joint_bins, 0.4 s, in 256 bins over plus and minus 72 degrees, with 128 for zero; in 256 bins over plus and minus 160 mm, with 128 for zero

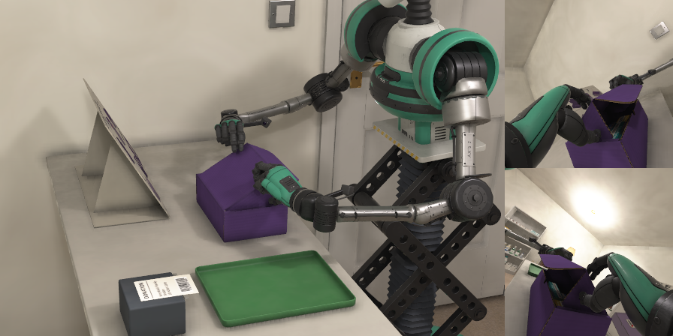R joints 17 40 -23 90 140 -57 -92, 469 -101 130, 18 84 -52, 21 48 85, 34, tips 15 24 124, 23 74 125, 6 72 124, -10 40 61, -21 39 55. L joints 7 30 -7 95 122 -59 -78, 466 121 126, 22 -81 -54, -34 46 -82, 50, tips 15 -13 125, 23 -77 125, 6 -80 125, -10 -40 66, -21 -39 60. Torso joints 284. Base. Camera 1052 1803 900, -29 -88 -38, -95 30 2

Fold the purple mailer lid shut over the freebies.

127 134 128 135 126 135 137 90 128 128 128 128 132 129 128 129 129 128 128 128 128 128 128 128 128 128 128 128 128 128 135 128 128 128 128 125 129 128 128 128 128 128 128 128 128 128 128 128 128 128
